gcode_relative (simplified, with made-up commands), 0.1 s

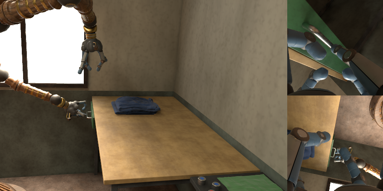R 562 -388 1199, 14 1 -99, -34 94 -4, 35, tips 0 -27 179, 144 0 160, 0 27 179, -145 0 159. L 818 42 724, 82 -18 -54, -53 12 -84, 14, tips 0 0 179, 34 0 133, 0 -34 132, -34 0 132. Base. Camera -448 -1671 1484, 73 63 -26, 67 -74 7

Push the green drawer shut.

T1 G91 G1 X0.0 Y0.0 Z0.0 A0.0 B0.0 C0.0 S34.9
T2 G91 G1 X1.2 Y-1.0 Z0.1 A0.0 B0.0 C0.0 S16.1
T2 M100 (thumb) 0.0 -0.6 -1.0
